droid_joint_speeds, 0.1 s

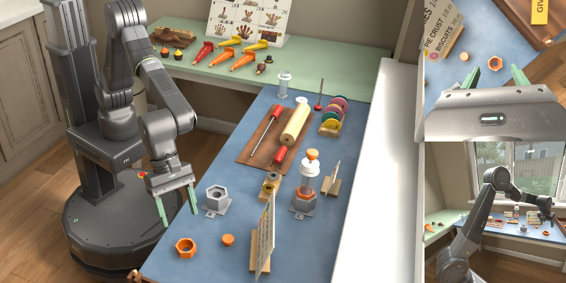R joints 22 43 63 1 47 -1, 679 -313 110, 43 -16 -89, -35 -94 0, 70. Torso joints 284. Camera 1196 -822 852, -51 63 -58, 78 63 0

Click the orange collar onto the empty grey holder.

[0.01, 0.25, -0.06, 0.04, -0.20, -0.11, 0.36, 0.001]
